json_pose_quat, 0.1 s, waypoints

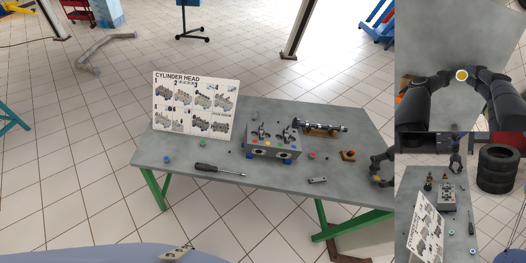R 689 -596 853, -4 -2 -100, -94 -35 5, 21, tips 0 -21 177, 15 20 178, -15 23 178. Base. Head 18 49. Camera 130 16 1539, 62 21 -76, 31 -95 -1
{"arm": {"position": [0.689, -0.596, 0.853], "rotation": [0.019, 0.821, -0.571, -0.012], "gripper": 0.021, "thumb": [0.000, -0.021, 0.177], "index": [0.015, 0.020, 0.178], "middle": [-0.015, 0.023, 0.178]}, "base": [0.000, 0.000, 0.000], "head": [0.316, 0.855]}

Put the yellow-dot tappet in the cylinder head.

{"arm": {"position": [0.688, -0.594, 0.857], "rotation": [0.019, 0.820, -0.572, -0.011], "gripper": 0.004, "thumb": [0.000, -0.013, 0.173], "index": [0.015, 0.015, 0.176], "middle": [-0.015, 0.016, 0.176]}, "base": [0.000, 0.001, 0.000]}
